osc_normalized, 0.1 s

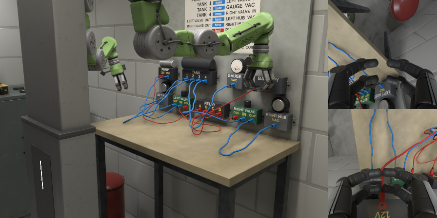R 575 -288 204, 0 0 -100, 0 100 0, 0, tips 18 -6 129, 18 7 129, -18 6 129, -18 -9 129. L 489 469 134, 22 -19 -96, 65 76 0, 14, tips 19 15 130, 18 -15 130, -18 -15 130, -18 15 130. Base. Camera -514 -889 395, 68 70 -21, 72 -69 0

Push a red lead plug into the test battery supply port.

[0.026, 0.004, -0.001, 0.000, 0.000, 0.000, 1.00, 0.000, 0.000, 0.000, 0.000, 0.000, 0.000, 0.000, 0.000, 0.000, 0.000, 0.000, 0.000, 0.000, 0.000, 0.000, 0.000, 0.000, 0.000, 0.77, 0.000, 0.000, 0.000, 0.000, 0.000, 0.000, 0.000, 0.000, 0.000, 0.000, 0.000, 0.000, 0.000, 0.000, 0.000]
